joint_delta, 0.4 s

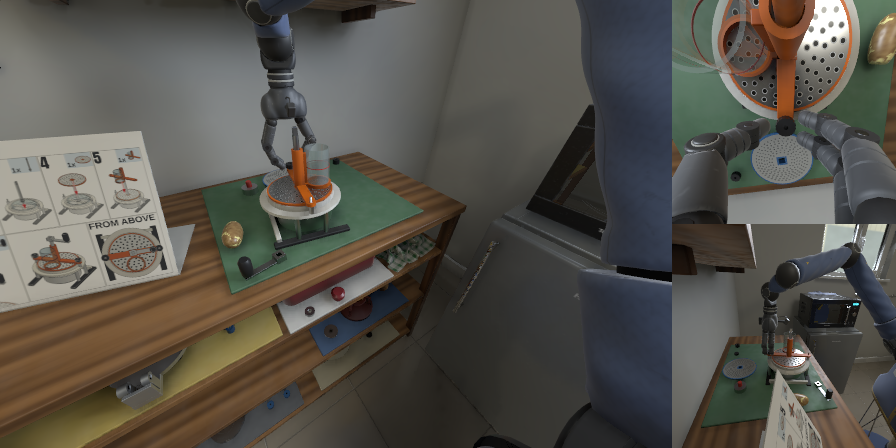R joints 142 11 -130 93 -60 48 69, 771 -14 147, 1 1 -100, -14 99 0, 35, tips 0 -29 177, 15 28 178, -15 28 179. Torso joints 398. Base. Camera 140 -20 387, 78 -15 -61, -20 -98 0

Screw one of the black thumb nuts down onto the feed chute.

R541467424509612535079501t500501500i500500500m500500500 B500500500
